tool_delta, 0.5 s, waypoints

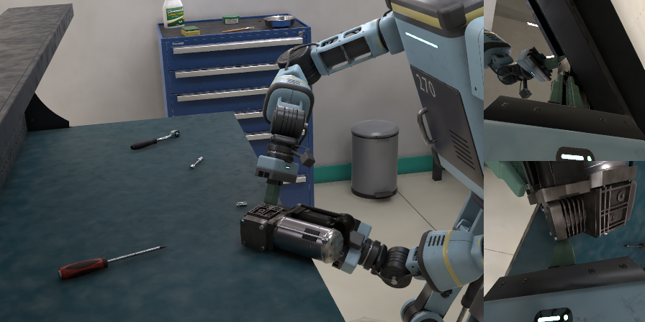R 27 659 1464, -26 91 -33, -52 -42 -74, 0. L 124 691 1428, -88 -38 27, -45 54 -71, 9. Base. Camera 697, -2 34 94, 100 5 0

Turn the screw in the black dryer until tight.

R501500500 L500500500500500512515 B500500500
